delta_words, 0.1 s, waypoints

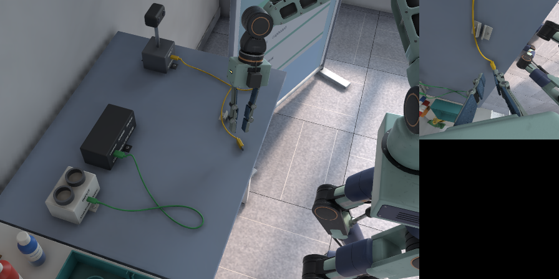R 85 997 819, -12 91 -39, 95 22 24, 25. Base. Camera 1077, 0 79 61, 100 0 0

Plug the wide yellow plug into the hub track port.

R right 2 down 5 near 3 ccw 3 B500500500
